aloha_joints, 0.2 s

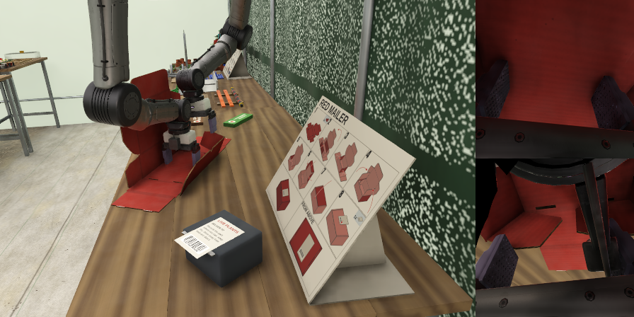R joints 37 33 -108 112 34 -73 -13, 184 -115 893, -11 -3 -99, 94 32 -11, 94. L joints 2 12 -71 88 6 -77 -2, 173 -8 815, 0 0 -100, -95 -32 0, 93. Torso joints 604. Base. Camera -653 741 1277, 57 -72 -39, -80 -60 -4
[0.029, 0.204, -1.232, 1.532, 0.098, -1.350, -0.027, 0.99, 0.640, 0.573, -1.884, 1.953, 0.591, -1.277, -0.227, 1.00, 0.604, 0.000, 0.000, 0.000]

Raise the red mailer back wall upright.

[0.029, 0.194, -1.234, 1.488, 0.095, -1.314, -0.028, 1.00, 0.637, 0.579, -1.888, 1.955, 0.582, -1.274, -0.225, 1.00, 0.602, 0.000, 0.000, 0.000]
